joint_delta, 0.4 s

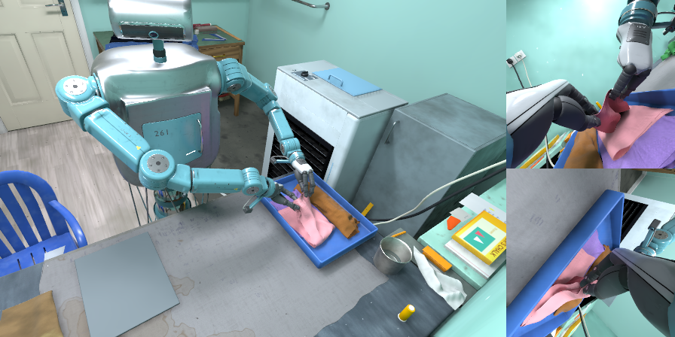R joints 69 -19 -93 52 77 -24 -106, 469 304 74, 71 55 -44, -70 62 -36, 0, tips 11 42 124, 23 46 124, 1 51 127. L joints -30 51 8 111 40 9 10, 439 381 78, 69 -19 -70, -69 12 -71, 0, tips 15 -38 125, 21 -50 126, 4 -48 125. Torso joints 306. Base. Camera 945 -253 814, -62 46 -64, 53 84 9

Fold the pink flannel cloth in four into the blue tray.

R499504493510480506518500t507523490i496486493m504487493 L494502498496499509501500t503472488i498519491m501508496
